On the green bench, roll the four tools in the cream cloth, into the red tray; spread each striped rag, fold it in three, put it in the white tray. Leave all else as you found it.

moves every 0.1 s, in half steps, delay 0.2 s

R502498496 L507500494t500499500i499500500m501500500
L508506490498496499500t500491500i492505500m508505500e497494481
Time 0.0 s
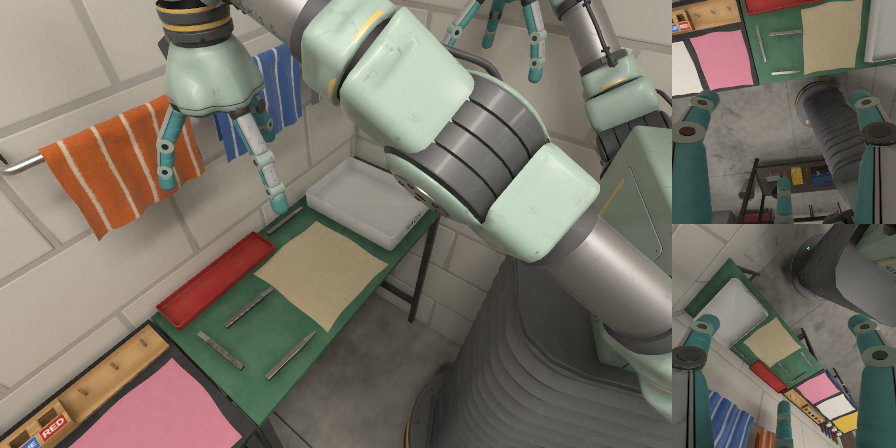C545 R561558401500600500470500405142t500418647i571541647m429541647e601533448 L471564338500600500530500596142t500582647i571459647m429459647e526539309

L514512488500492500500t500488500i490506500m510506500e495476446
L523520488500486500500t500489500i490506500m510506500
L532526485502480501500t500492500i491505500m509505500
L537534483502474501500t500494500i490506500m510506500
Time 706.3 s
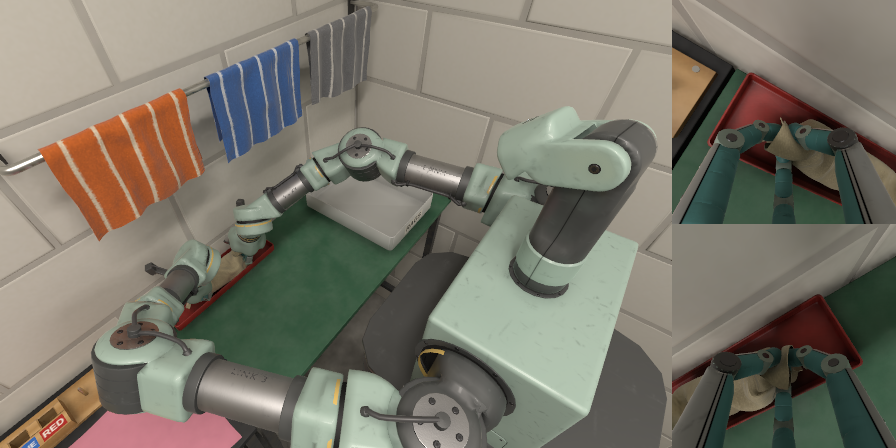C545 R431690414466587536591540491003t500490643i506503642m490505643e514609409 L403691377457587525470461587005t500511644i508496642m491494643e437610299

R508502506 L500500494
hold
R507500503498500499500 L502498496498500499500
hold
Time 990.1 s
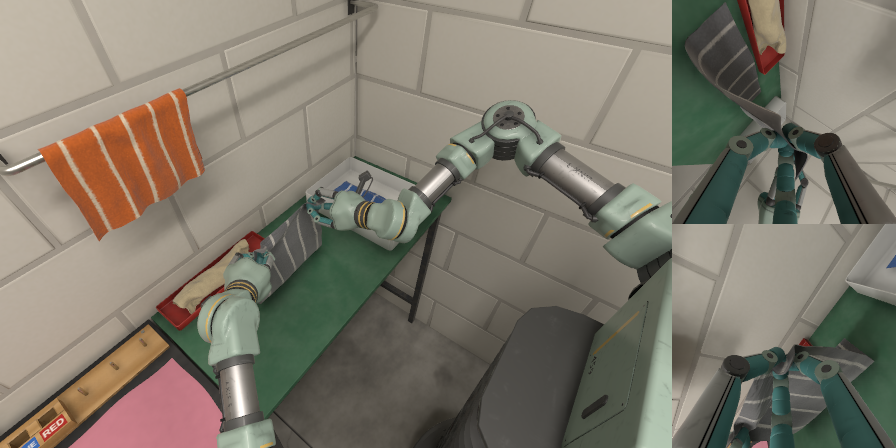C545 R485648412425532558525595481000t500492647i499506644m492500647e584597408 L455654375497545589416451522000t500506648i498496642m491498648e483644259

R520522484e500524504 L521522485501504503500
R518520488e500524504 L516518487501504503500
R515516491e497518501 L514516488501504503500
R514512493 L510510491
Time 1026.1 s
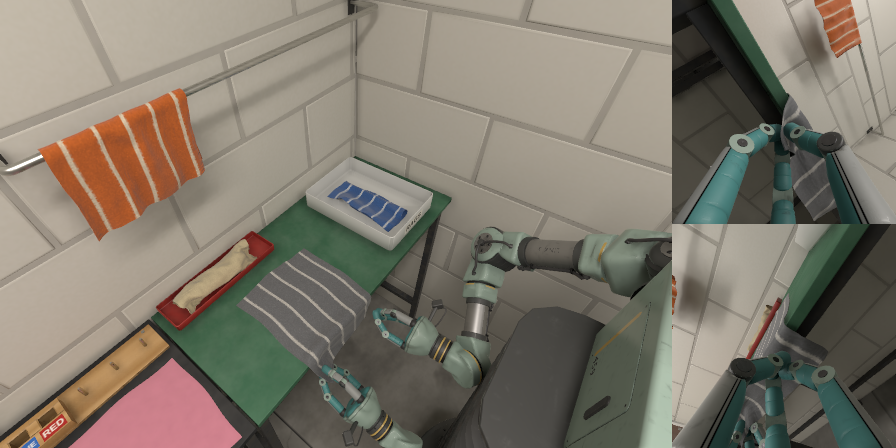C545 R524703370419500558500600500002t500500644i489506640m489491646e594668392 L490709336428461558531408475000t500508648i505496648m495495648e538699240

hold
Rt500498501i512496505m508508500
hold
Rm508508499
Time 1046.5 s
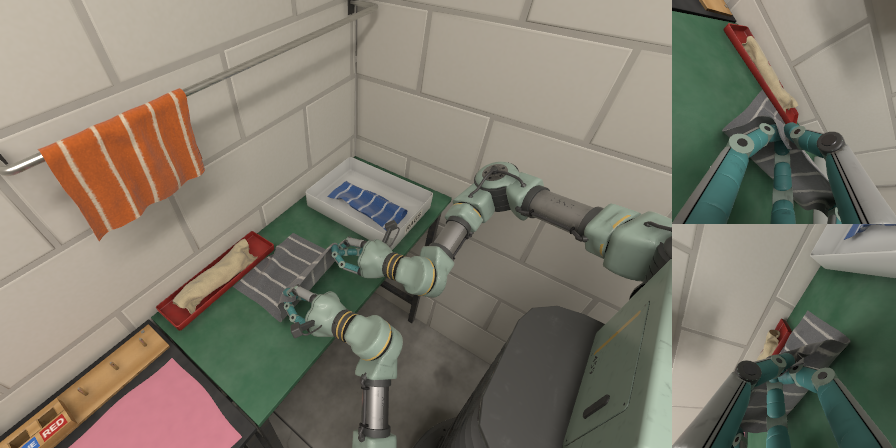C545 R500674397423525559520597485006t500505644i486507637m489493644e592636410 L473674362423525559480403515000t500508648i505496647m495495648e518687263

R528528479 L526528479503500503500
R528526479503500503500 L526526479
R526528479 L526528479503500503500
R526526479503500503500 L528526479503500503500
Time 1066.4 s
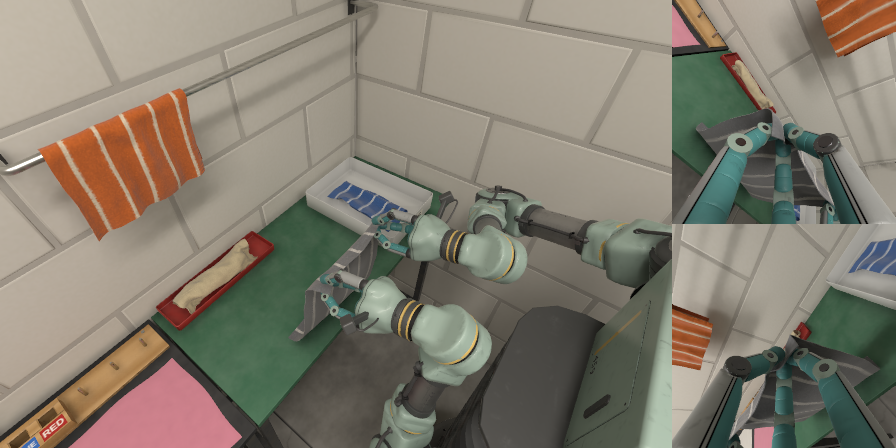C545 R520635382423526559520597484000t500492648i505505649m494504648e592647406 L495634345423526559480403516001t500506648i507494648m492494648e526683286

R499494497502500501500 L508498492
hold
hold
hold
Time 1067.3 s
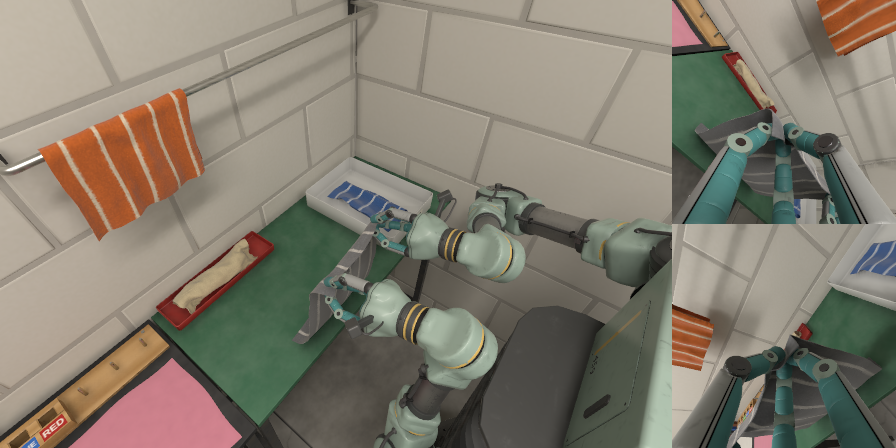C545 R520635383423525559520597485000t500492648i505505649m494504648e592646406 L497634344423526559480403516001t500506648i507494648m492494648e528683287

R503506493 L497506497
R502512490 L494514498
R503518488 L493520497
R501522487 L491526496501502498500
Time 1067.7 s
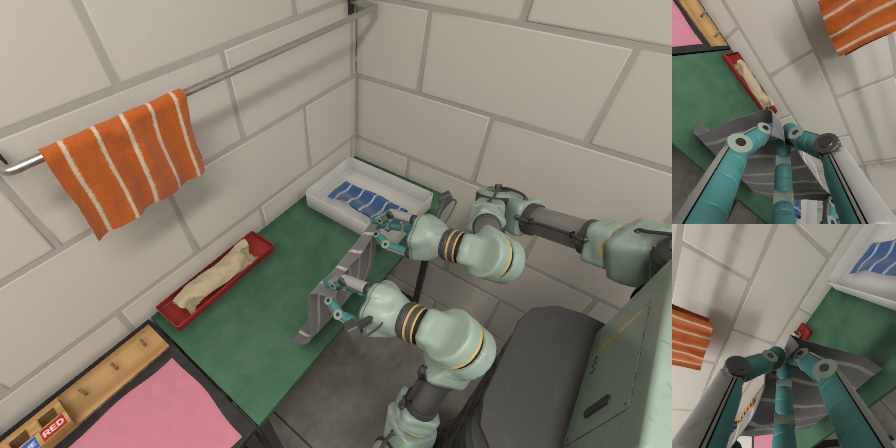C545 R520636382423525559520597485000t500492648i505505649m494504648e592647406 L496635344423526558480403516001t500506648i507494648m492494648e527684285

R504526486 L492528494
R504528486 L493530495
R505528487498500499500 L495530496
R505530489e504506500 L495532496
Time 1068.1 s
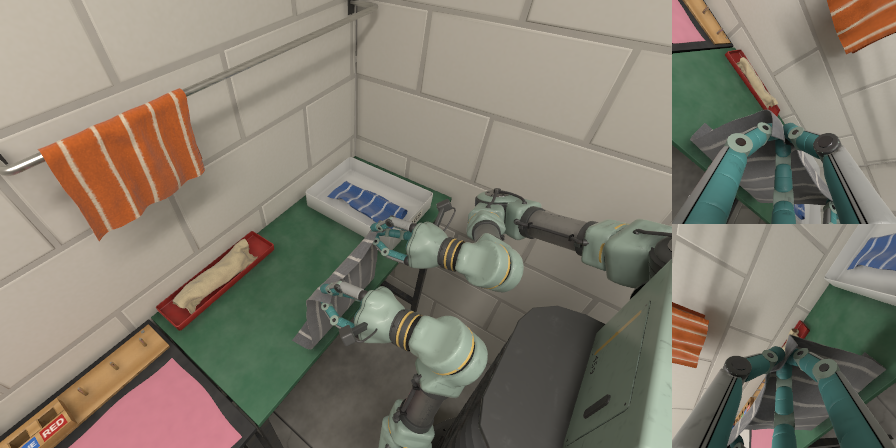C545 R520641380423525559520597485000t500492648i505505649m494504648e593650405 L494641343424526559479403516001t500506648i507494648m492494648e524685278

R504530491e506504502 L497532497e479504457
R503530493e506502500 L497530497
R505526493e508502501 L499526497
R505522493e506500502 L499520497
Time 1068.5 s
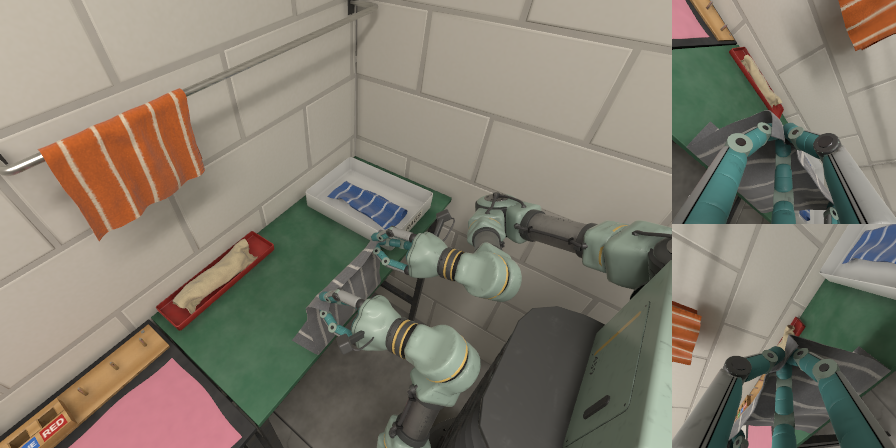C545 R521647379424526559521597484000t500492648i505505649m494504648e594652404 L493647343424526559479403516001t500506648i507494648m492494648e521687271

R504516495e504498502 L501516498
Re504498502
hold
hold
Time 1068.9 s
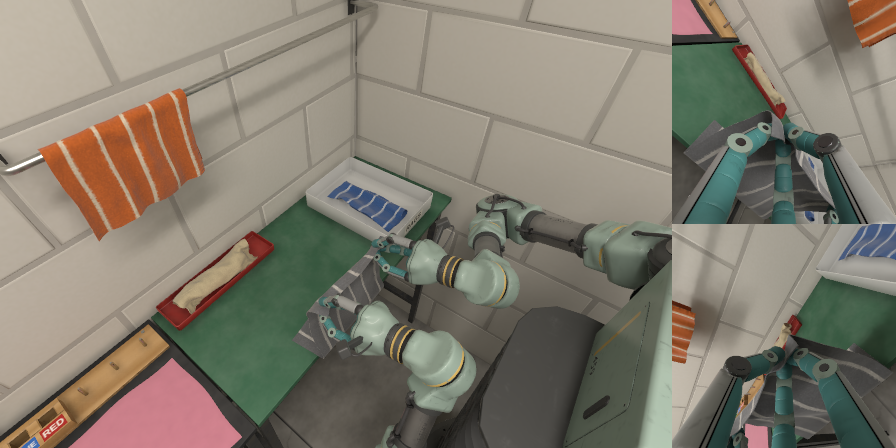C545 R521650379424526559520597484000t500492648i505505649m494504648e595653404 L493650343424526559479403516001t500506648i507494648m492494648e520688267

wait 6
R498500499 L499500502
R494502504 L496502505
R490506509 L490508509
R487508514 L486510512
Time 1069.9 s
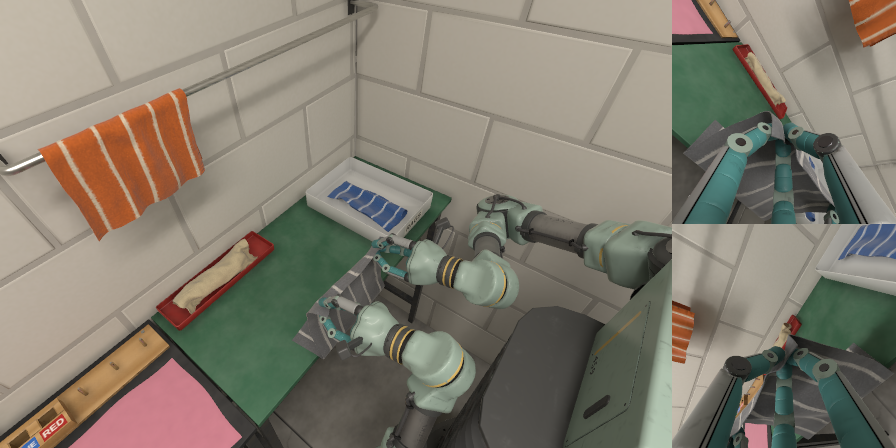C545 R520650379423526559521597484000t500492648i505505649m494504648e595652405 L493650344424526559479403516001t500506648i507494648m492494648e520687266

R484514517 L483514515
R481516518 L482516516
R482518516e503472514 L481518518
R482518516e502474512 L481518518
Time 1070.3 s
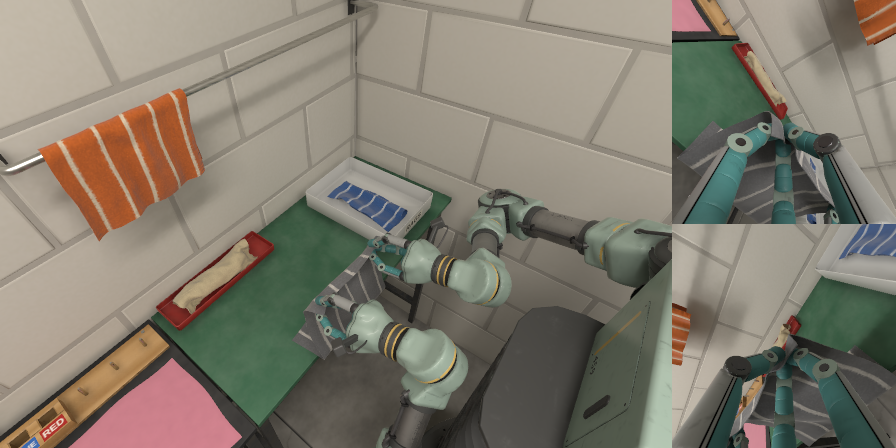C545 R518652382424526559520597484000t500492648i505505649m494504648e596648407 L491652346424526559479403516001t500506648i507494648m492494648e517686265

R482520516501500498500e501478509 L480518516
R481520514e500482506 L479520513
R481522514e498486504 L481522514
R482522512e498488504 L482522512
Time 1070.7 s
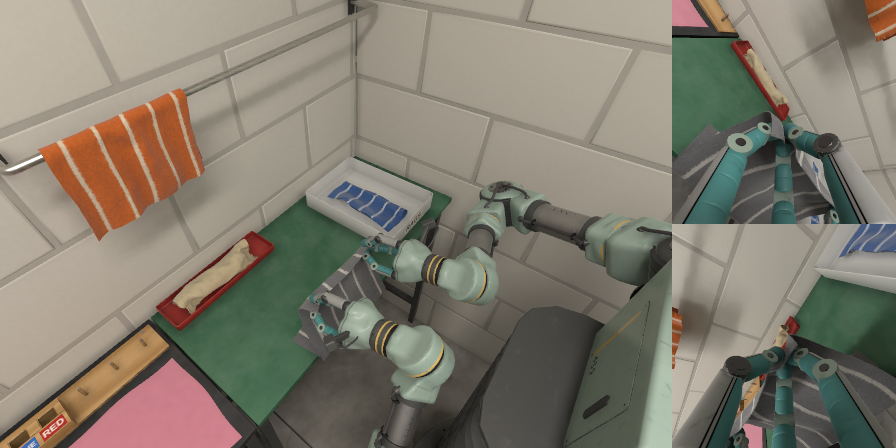C545 R514657385424526559521596484000t500492648i505505649m494504648e597645409 L486657350424526559479403516001t500506648i507494648m492494648e515685263

R482524512e498490504 L484524513498500499500
R484524513498500499500 L484526513
R484524513 L484526513
R486526512 L485526511
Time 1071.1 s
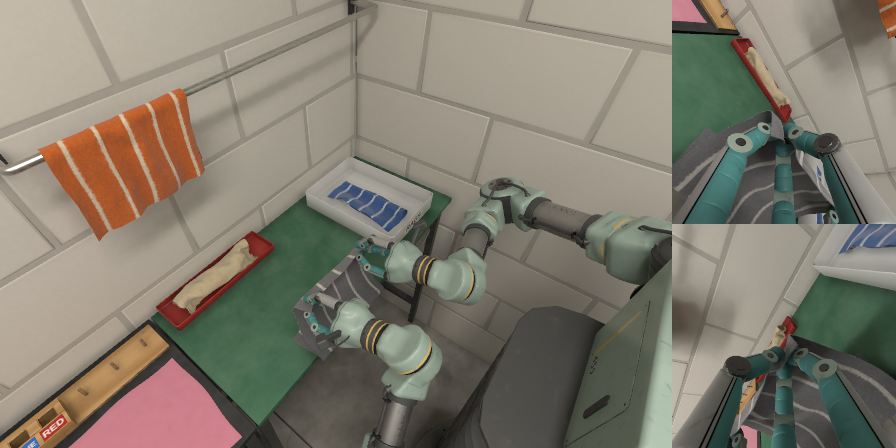C545 R511661387424526559521596484000t500492648i505505649m494504648e597644409 L484660352424527559479404516001t500506648i507494648m492494648e513684261

R487528510499500497500 L485526509501500498500
R488528508 L488528508499500497500
R489528506 L489528506
R491528505 L491528507
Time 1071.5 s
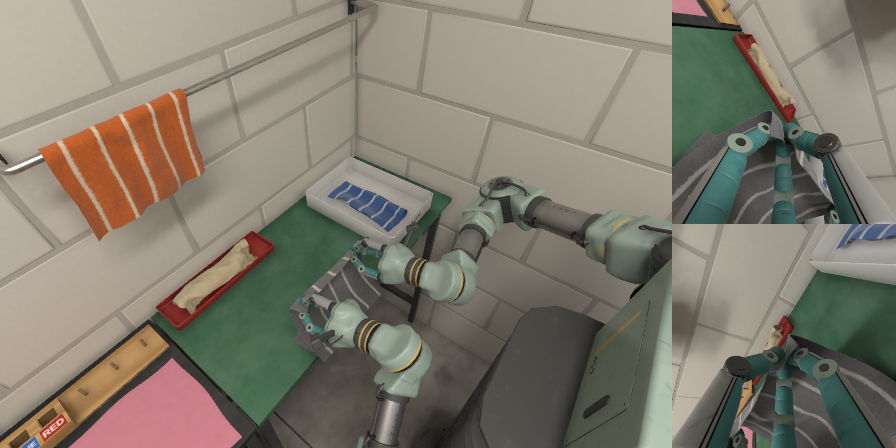C545 R508666390424527559522596483000t500492648i505505649m494504648e597644409 L481666354424527559478404516001t500506648i507494648m492494648e512683259

R491530505 L491530505
R493530506498500499500 L493530506498500499500
R494530504 L494530504
R494526504 L494526504
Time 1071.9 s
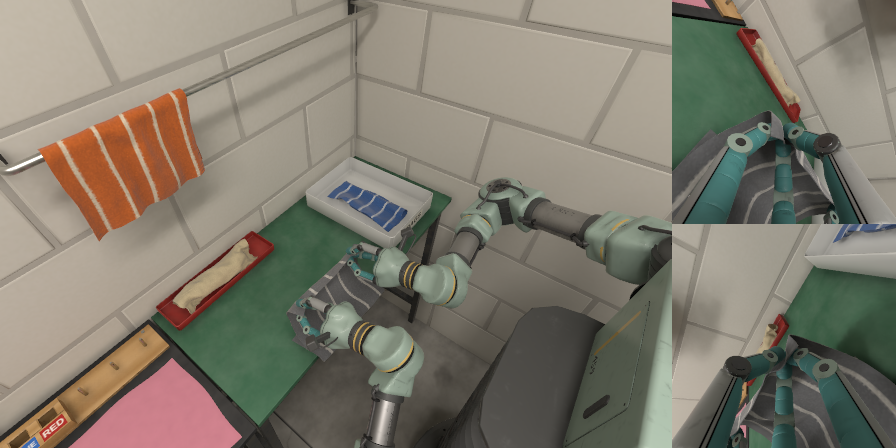C545 R506671391424528559522596483000t500492648i505505649m494504648e596645409 L479671355424528559478404517001t500506648i507494648m492494648e512683258

R497522503 L497522503
R497516501 L497516501
R500508500501500498500 L500510500501500498500
L501502498
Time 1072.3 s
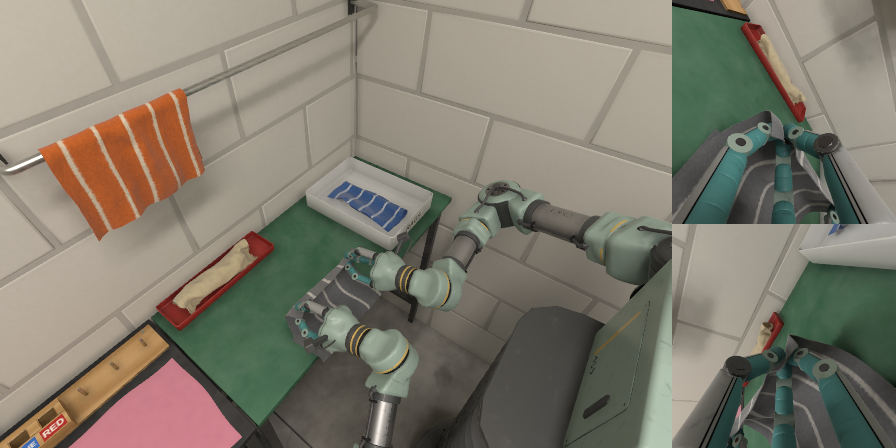C545 R505676392424529559523596483000t500492648i505505649m494504648e596646408 L478676357424529558477404518001t500506648i507494648m492494648e512683257

hold
hold
hold
hold
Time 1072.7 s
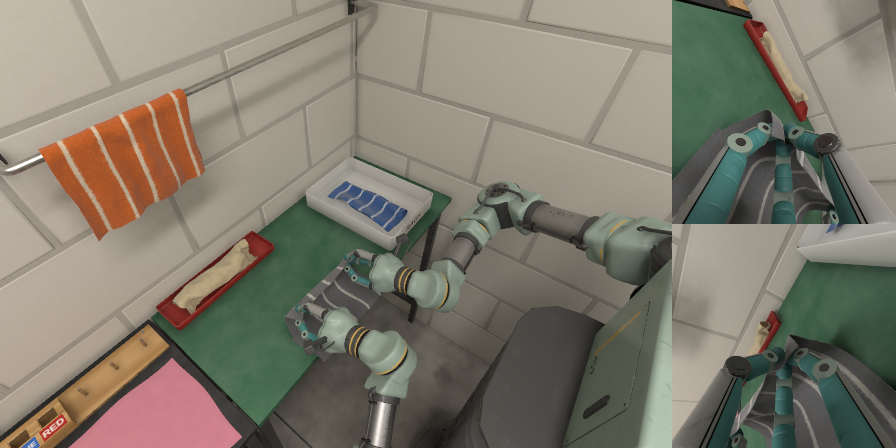C545 R505677392425529559524596483000t500492648i505505649m494504648e596646408 L478677356424529558477404518001t500506648i507494648m492494648e512684257

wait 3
R503500499 L503502499
R503506499499500502500 L503506497
R505514498 L506514496501500503500
R508520497501500503500 L507518494
R509522493501500503500e502510496 L509524495501500503500
R512526492503500503500e500514494 L509526493501500503500
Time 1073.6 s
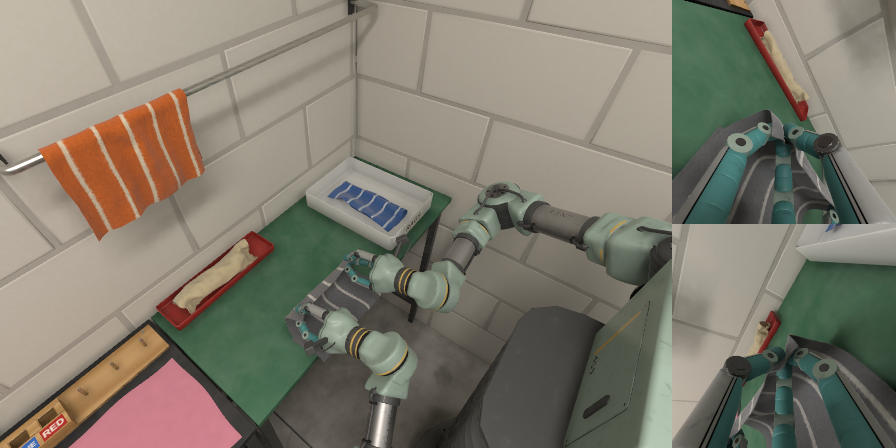C545 R505679392424529559523596482000t500492648i505505649m494504648e597648408 L478679356424529558477404517001t500506648i507494648m492494648e513684256

R512526492 L512526492503500503500
R513526490500500504500 L515526491
R514522488502500505500 L515522489503500503500
R514522487 L515522489502502505500
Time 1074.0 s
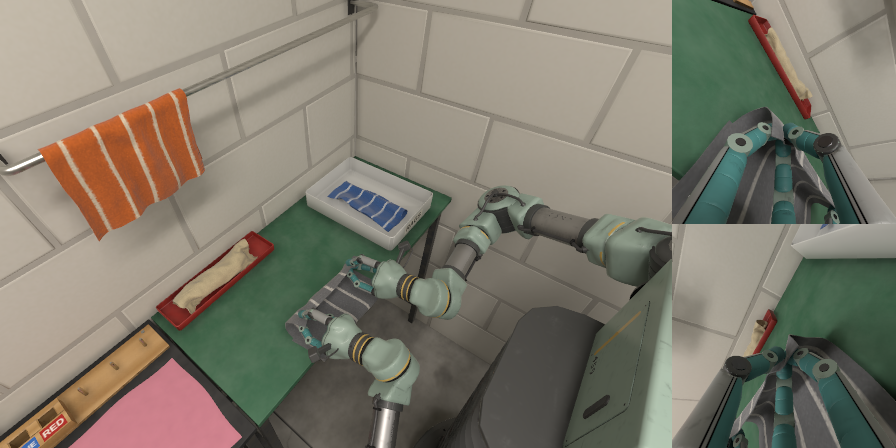C545 R507684391424527559521596484000t500492648i505505649m494504648e598650407 L480684355423526559479404516001t500506648i507494648m492494648e514686253

R517520485503500503500 L517522485502502505500
R520520484503500503500 L518522484502500505500
R522520483505500504500 L520520483503500503500
R522518483 L522518483503500503500
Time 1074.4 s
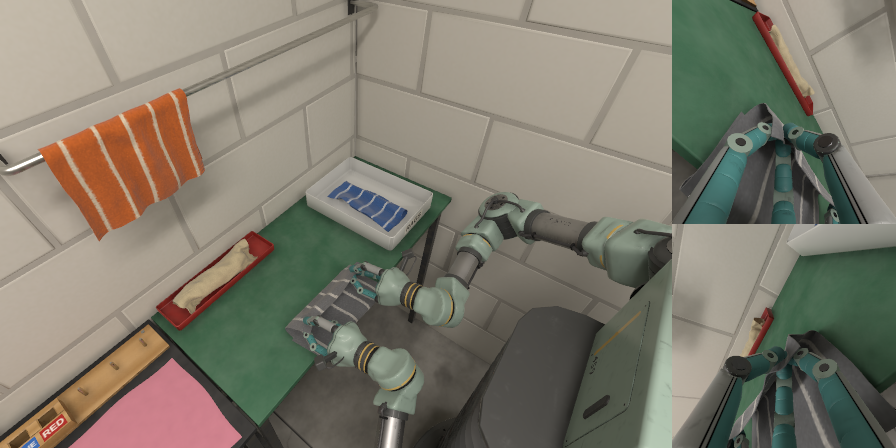C545 R510688389423524559519597485000t500492648i505505649m494504648e599655405 L482688353423524560482403515001t500506648i507494648m492494648e516688250

R522516483503500503500 L522514483503500503500
R522514483502500505500 L522512483505500504500
R523512481502500505500 L523512481
R523510481 L525512482503500503500
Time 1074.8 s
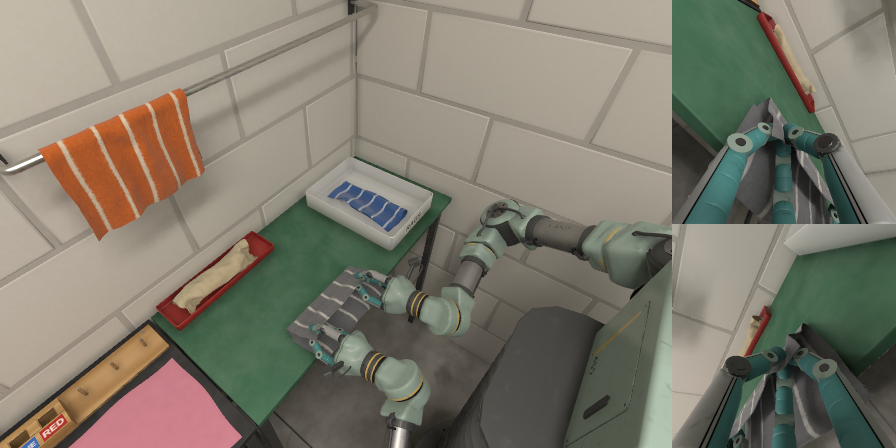C545 R513691387423522560517598487000t500492648i505505649m494504648e601659403 L485691351423521560483402514001t500506648i507494648m492494648e519689247

R523508481503500503500 L523510481503500503500
R520508483503500503500 L522508483
R519506486 L517504485501500503500
R514502488 L514502488501500503500
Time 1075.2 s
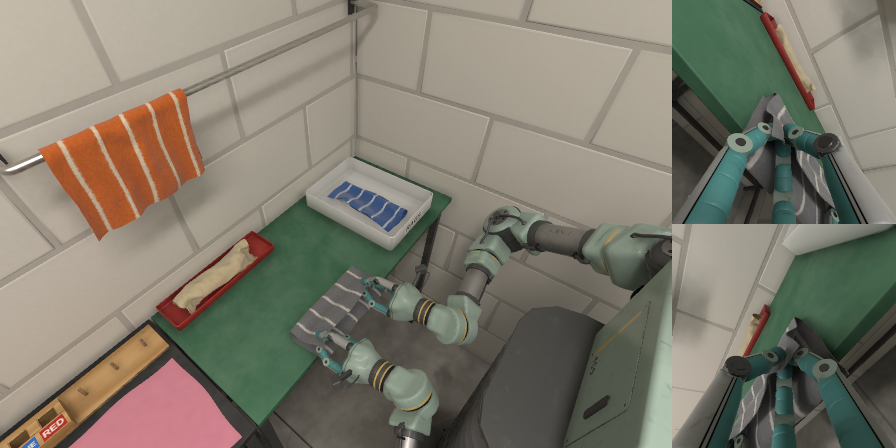C545 R517693383422519560514598488000t500492648i505505649m494504648e603663402 L490693348422518560486402511001t500506648i507494648m492494648e521691244

R509500493502500501500
hold
L503498499
hold
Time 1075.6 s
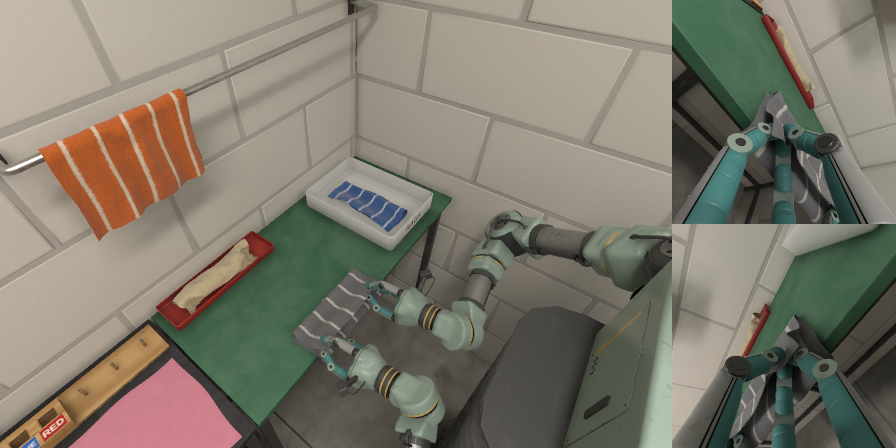C545 R519694382422518560514598489000t500492648i505505649m494504648e604664401 L491694346422517560487402511001t500506648i507494648m492494648e522692243

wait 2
R503498497 L503498497
R506498496 L508498497
R509498495 L508498497
R509496495 L510498498
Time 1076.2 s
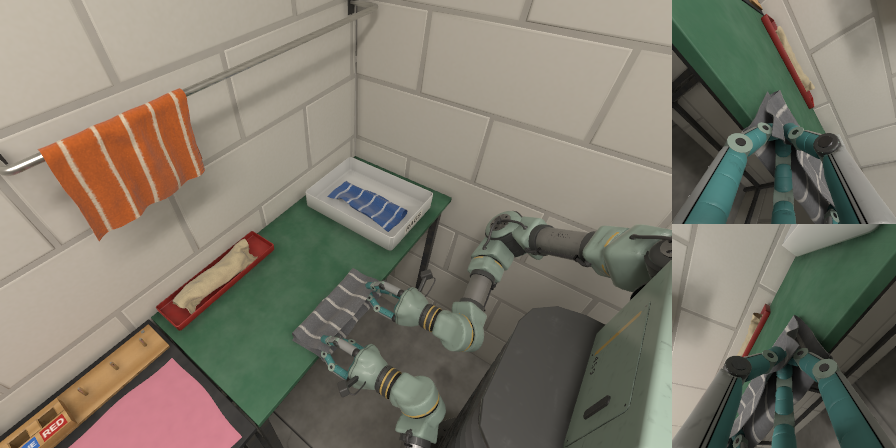C545 R519694382422517560514598489000t500492648i505505649m494504648e605665401 L492694346422517560487402511001t500506648i507494648m492494648e523692242

R509496495 L508498497
Re497494503 L508498497
R505498498 Le488494503
Le475486509
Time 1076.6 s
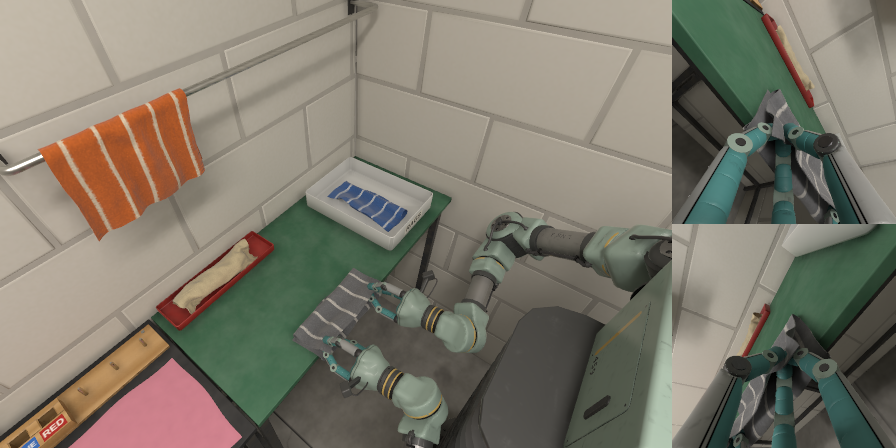C545 R520694381422517560514598489000t500492648i505505649m494504648e605665401 L493694346422517560487402511001t500506648i507494648m492494648e524692242

Rm524485482 L501496498500498500500i477515482m524515482e466480509
R503496497t500510493i486489488m514491489 L503496497t500489493i486510489m515510489e473484508
Rt500489498i509503497m492504497 L504496495t500512498i508497497m494497497
R506496496t500472499i526513498m475514499 L504496495t500526499i524488498m477488498
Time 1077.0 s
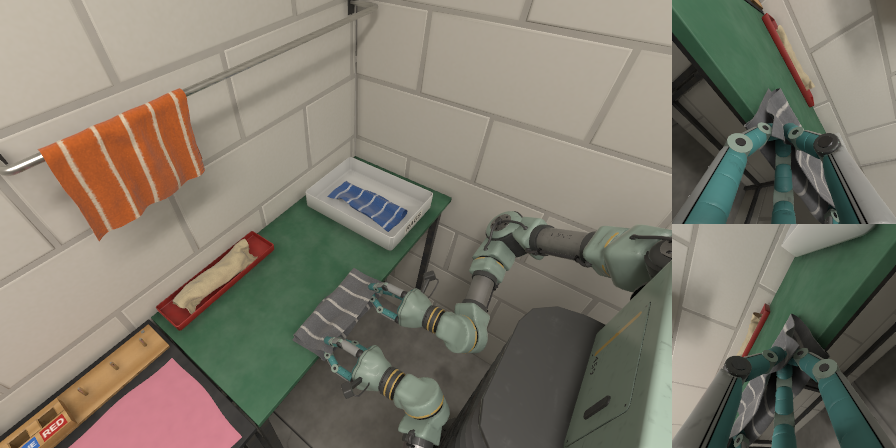C545 R521694381422517560514598489000t500492648i505505649m494504648e605664401 L493694346422517560486402511001t500506648i507494648m492494648e519690243

R506494496t500473499i531516499m471516499 L504494495t500531499i528485499m473485499
R506492496t500477500 L504492495t500525500i523487501m477487501
R505492498t500491500i512506500m489507500 L504492495t500512499i511494500m489494500
R505492498 L504492495
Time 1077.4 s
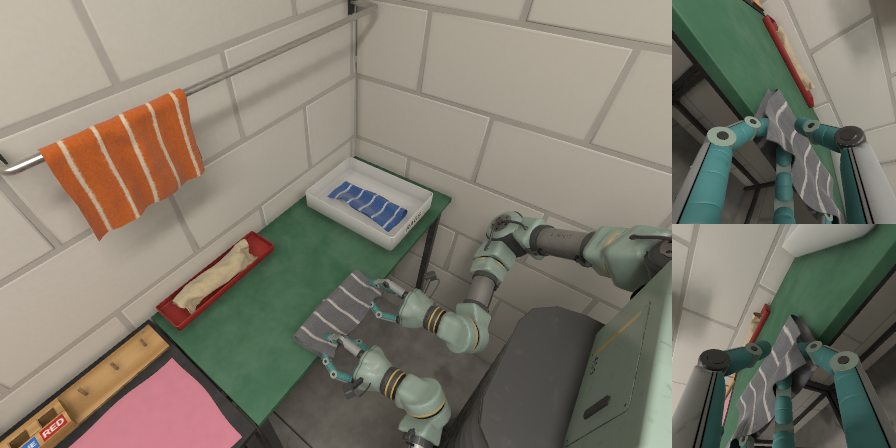C545 R521694381422517560514598489048t500467647i527516647m473516647e605665401 L494694345422518560486402511048t500532647i527484647m472484647e519690243

R503492497 L504492495
R504492495 L504492495
R504492495 L504492495t500499500
R506494496 L506494496
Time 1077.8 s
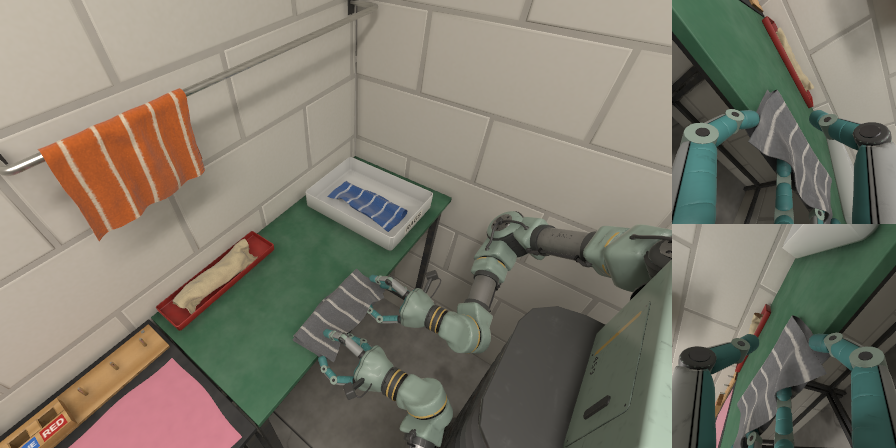C545 R522693381422517560514598489063t500461647i534519647m466520647e606665401 L494693345422518560486402511063t500540646i534480646m466480647e519690243

R506494496 L506494496
R509496495 L509496495502500501500
R510498491501500503500 L509498493
R513500490 L513500490
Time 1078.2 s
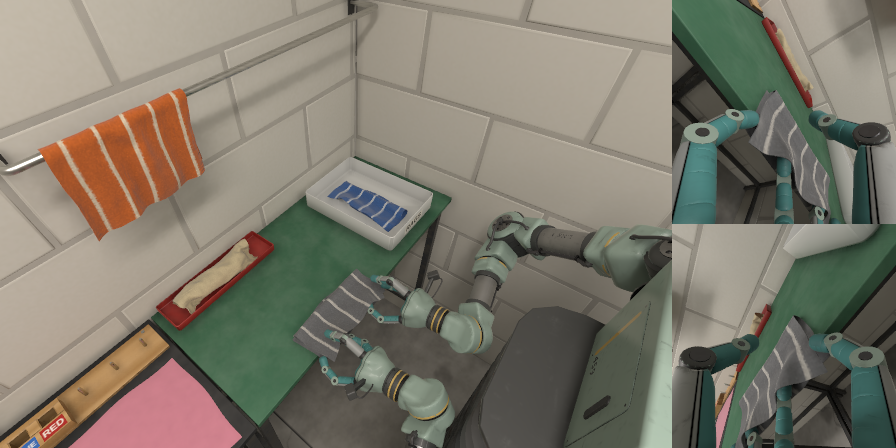C545 R523692380422517560514598489063t500461647i534519647m466520647e606665401 L495692344422518560486402511062t500539646i534480646m466480647e520690243

R514502487 L514500488503500503500
R516502487501500503500 L516502487
R514502487503500503500 L516504487
R514502488 L515504491501500503500
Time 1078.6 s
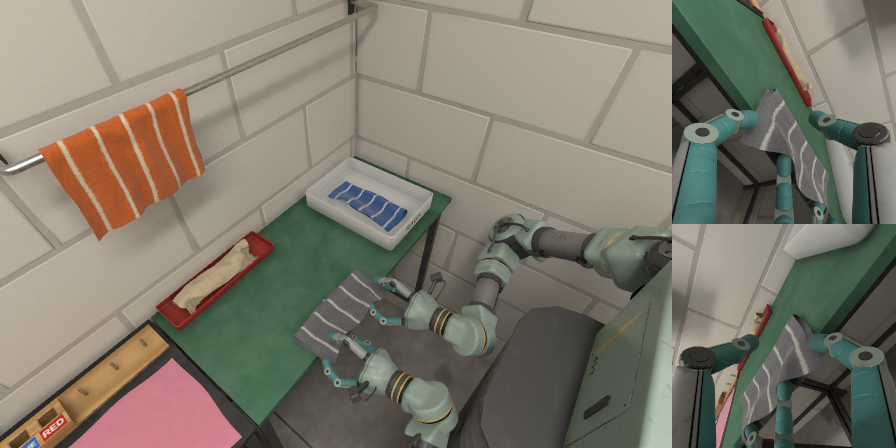C545 R525692378422516560513599489063t500461647i534519647m466520647e608667400 L497692343422516560487401510062t500539646i534480646m466480647e521691241

R508504490504500502500 L511504494503500503500
R505506493503500503500 L508506497504500506500
R502508496504500506500 L505508498504500506500
R502512496506500507500 L503512499504500506500
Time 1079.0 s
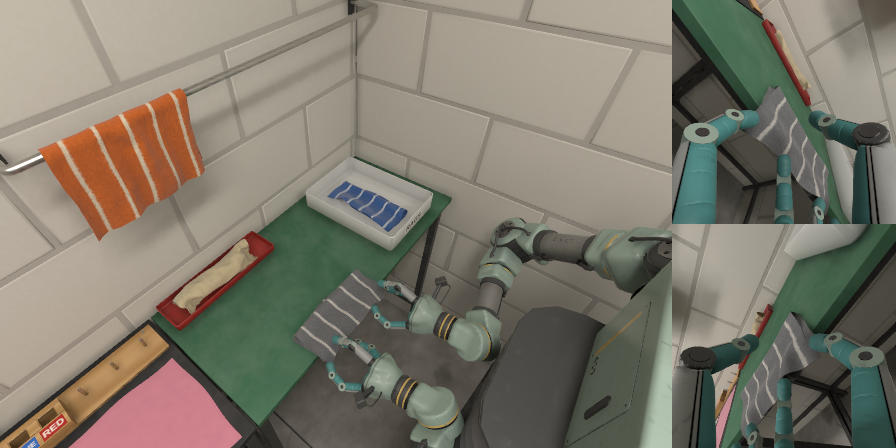C545 R526693377422514561511599491063t500461647i534519647m466520647e608669399 L499693341421514560489401508062t500539646i534480646m466480647e522691240

R500516496506500507500 L502516501506500507500
R500520496506500507500 L504520502506500507500
R500524496505498509500 L504522502506500507500
R500526496505498509500 L504526502506500507500e500500504
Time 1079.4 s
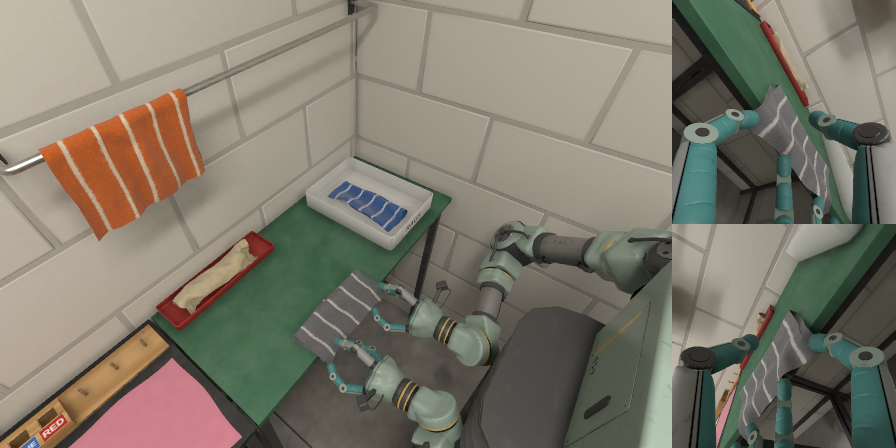C545 R526696376421509561507600494063t500461647i534519647m466520647e608671397 L499696341421509560493400506062t500539646i534480646m466480647e523692240

R500528496506500507500 L503528503505500509500e496498509
R497530497506500507500 L503530503505500509500e493498512
R497530497506500507500 L503530503506500507500e495498513
R497522497504500506500 L502522501505500504500
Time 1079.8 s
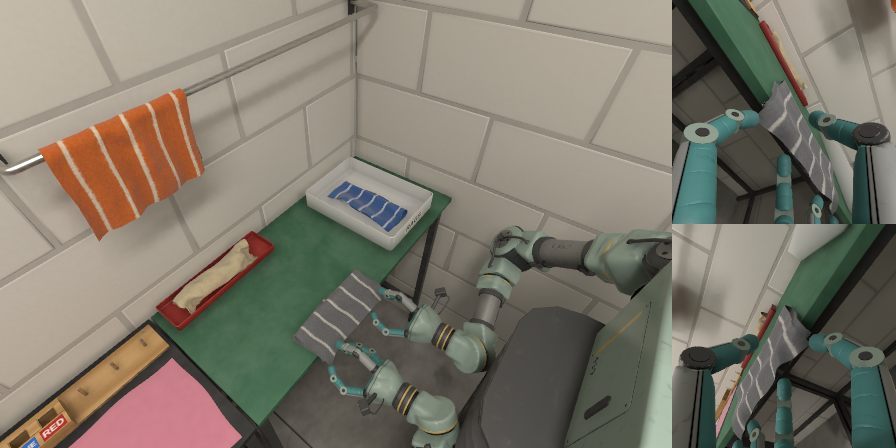C545 R526700376421504561503600497063t500461647i534519647m466520647e608673394 L500701342421504561497400502062t500539646i534480646m466480647e523692241

L502510501
hold
hold
hold
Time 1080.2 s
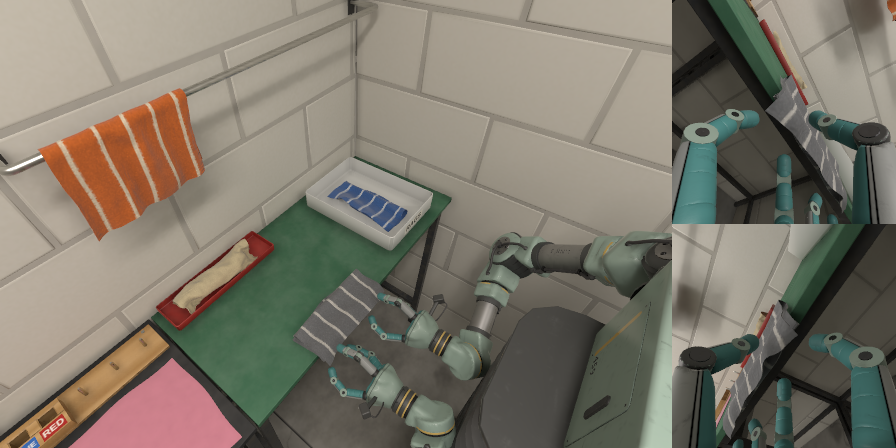C545 R525704376421500561500600500063t500461647i534519647m466520647e607675393 L500704342420500561500400500062t500539646i534480646m466480647e523692242

hold
hold
R502498501
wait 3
R494498504502500501500 L495496507501500503500
R487498510 L488496512
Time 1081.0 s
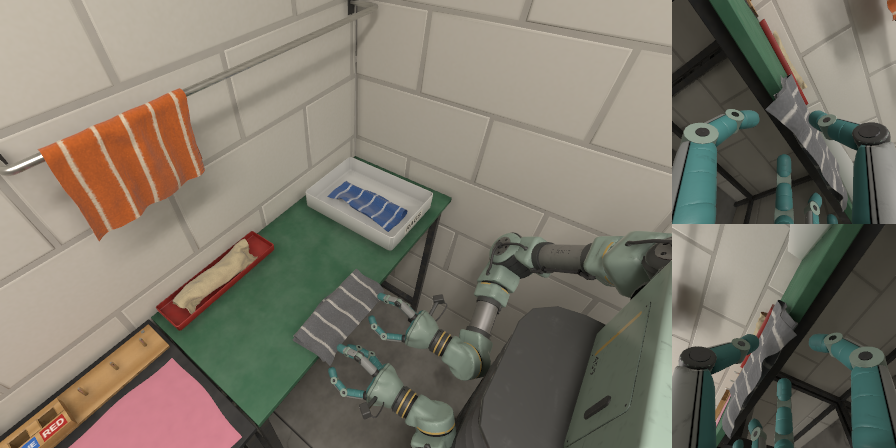C545 R525704376421500561500600500063t500461647i534519647m466520647e607675393 L500704342420500561500400500062t500539646i534480646m466480647e523692242

R481498514 L484496517501502503500
R481498514501500503500 L485498515501502503500
R485498511503500503500e482490501 L486498513
R488498508 L489496511503500503500
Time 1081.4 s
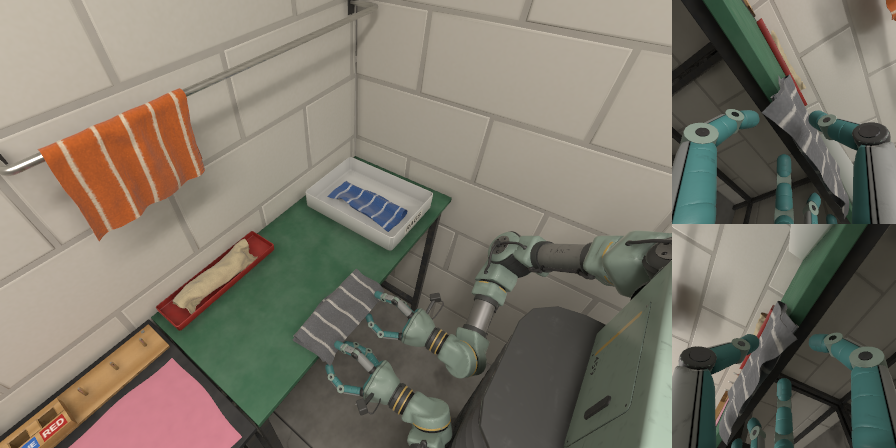C545 R523704378421499561499600501063t500461647i534519647m466520647e606674393 L498704345421499561501400499062t500539646i534480646m466480647e522691244

R493496506 L492496508
R495496507502500501500t500505500i496498500m504498500 L496496505t500496500i497502500m503502500
R498494504t500506500m504497500 L497494501501500503500i496502500m504502500
R501492503t500506500i496498500m504497500 L501492498t500495500i496502500m504502500
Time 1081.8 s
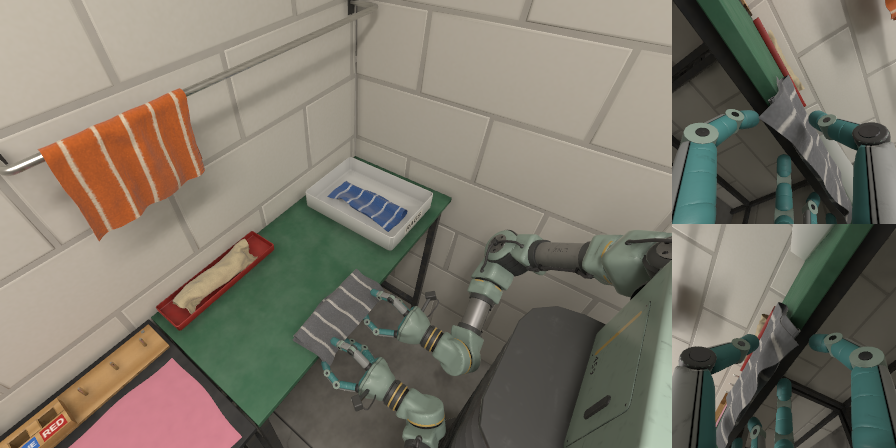C545 R521704379421497561498600502061t500462647i534519647m466520647e604673393 L496704347421497561503400498061t500538646i533481646m466480647e521691246

R504488500t500506500i496498500m504497500 L502488496t500496500i496502500m504502500
R506484500t500506500i496498500m504497500 L502484494t500496500i496502500m504502500
R506482500t500506500i496498500m505497500 L500482494t500496500i496502500m504503500
R504480500t500506500i496498500m505498500 L500480496t500496500i496502500m504503500
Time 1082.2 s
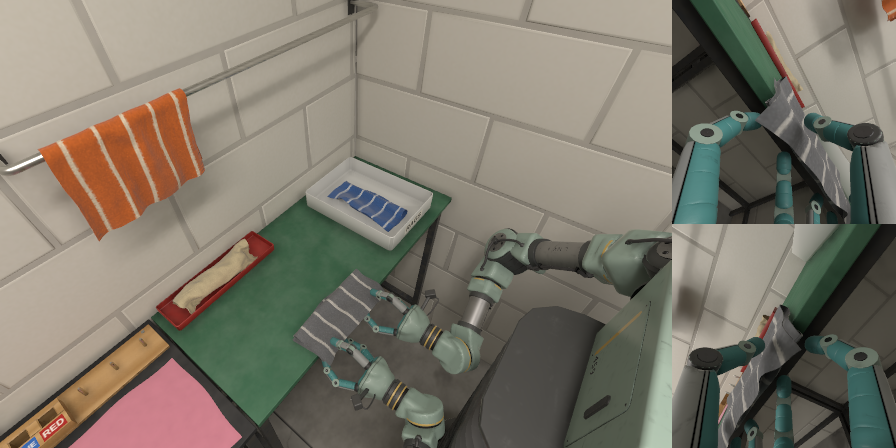C545 R521703380421497561498600502048t500470647i529517647m472516647e604672394 L496703347421496561503400498050t500532646i529483646m471483646e521691245

R504478500t500506500i496498500m505498500 L500478496501500498500t500496500i496502500m504502500
R504474500t500506500i496498500m505498500 L500476496499500497500t500496500i496502500m504502500
R504472502498500499500t500506500i496498500m504497500 L500474496t500496500i496503500m504502500
R502472501t500506500i496497500m504497500 L499472497499500497500t500496500i496503500m504502500
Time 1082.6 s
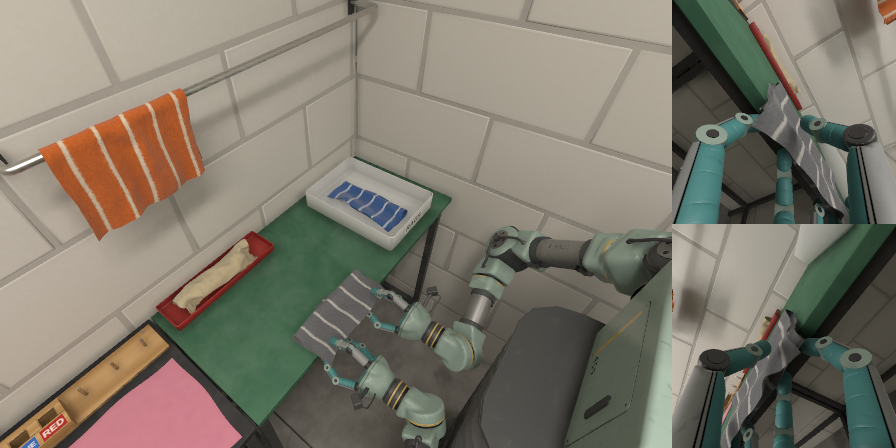C545 R522700380421497561498600502036t500477647i524514647m477514647e605671395 L495700346421497561503400498040t500527646i524486646m476486646e520690244

R501474503497500497500t500506500i496497500m504497500 L498474499499500497500t500496500i496503500m504502500
R498478504t500506500i496497500m505497500 L496478498497500497500t500496500i496502500m504502500
R498484506498500495500t500506500i496498500m505497500 L494484500497500497500t500496500i496502500m504503500
R497490507497500497500t500506500i496498500m505497500 L491490501495500496500t500496500i496502500m504503500
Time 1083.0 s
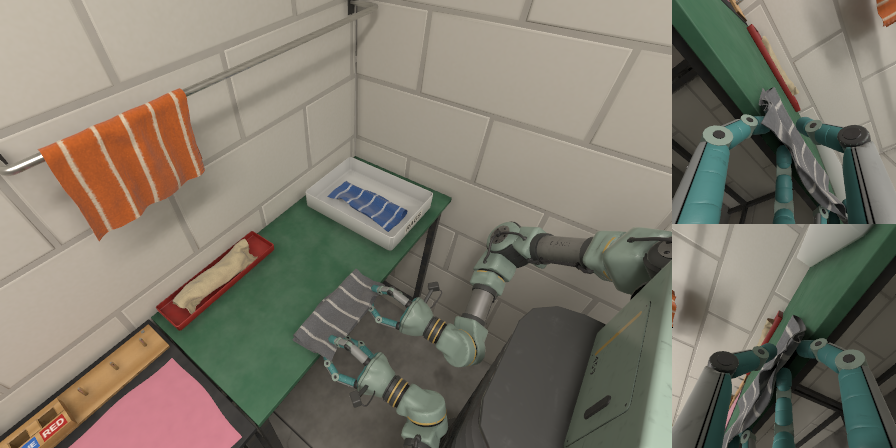C545 R522696381421499561499600501024t500484647i520511647m482511647e606669398 L495696346421499561501400499030t500522646i520489646m480488647e519689244

R497494507495500496500t500506500i496498500m505497500 L491494501t500496500i496502500m504503500
R497496507495500496500t500506500i496498500m505497500 L491494501497500497500t500496500i496502500m504502500
R498498506t500506500i495497500m505497500 L494496500498500495500t500496500i496502500m504502500
R500498504498500495500t500506499i495497500m506497499 L496498500t500496500i496503500m504502500
